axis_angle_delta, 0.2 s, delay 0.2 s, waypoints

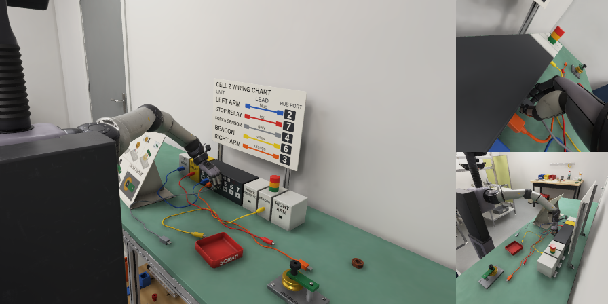R 224 -684 48, 0 -21 -98, -100 -7 1, 11, tips 12 26 105, 19 51 107, 3 50 106, -11 44 102. Base. Camera -633 87 585, 68 -66 -32, -68 -73 4

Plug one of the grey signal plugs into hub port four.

position: -0.1 0.0 0.0; rotation: 0.76 0.17 -0.63 0.9; gripper: 1.5; thumb: 0.0 -0.3 0.0; index: 0.1 0.2 0.0; middle: 0.0 0.3 0.0; ring: 0.0 0.3 0.0
base: 0.0 0.0 0.0
